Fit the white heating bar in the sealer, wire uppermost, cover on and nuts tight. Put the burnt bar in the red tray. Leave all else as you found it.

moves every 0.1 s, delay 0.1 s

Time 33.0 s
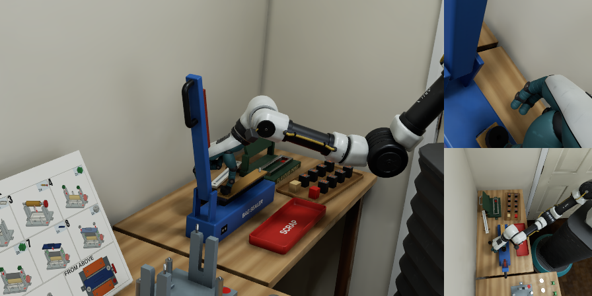C520 R505661617501600500400501509045t512514624i524574625m506575625r490540563l478539559e607627606

R496498471t504508500r500500502
R514498473
R526499485t506499501r500500502
R527499504t503497501
R518499519t500496501
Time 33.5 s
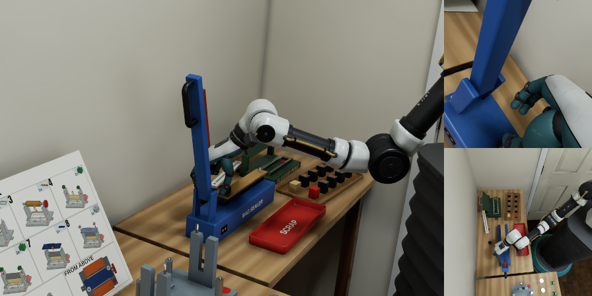C520 R509661609500600500400500509036t518523624i524574625m506575625r491540565l479539559e611630600

R503499526t498496500
R488499523t493497500
R476498511t491502499
R474497495t493507499
R481497479t498508499
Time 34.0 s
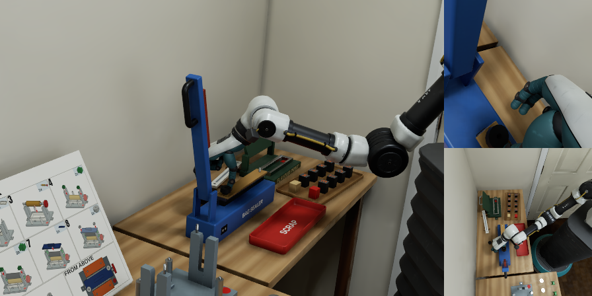C520 R505661617501600500400501509045t511514624i524574625m506575625r491540566l479539559e607627605

R495497472t502508499
R513497474t506506500
R525499485t508500501
R527500503t506495502
R519500518t503491502
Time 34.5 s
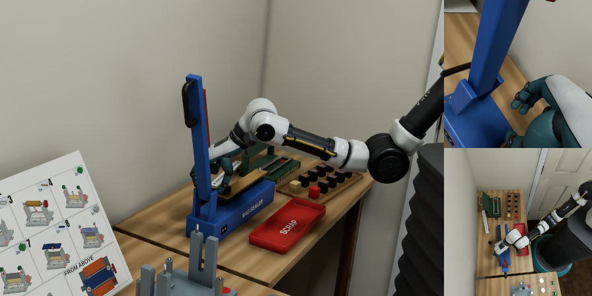C520 R509661609500600500400500509031t518528623i524574625m506575625r491540566l479539559e611630600

R504500527t499490502
R490500525t493491501
R477499513t490497500
R474498496t490506499
R480497479t495509499
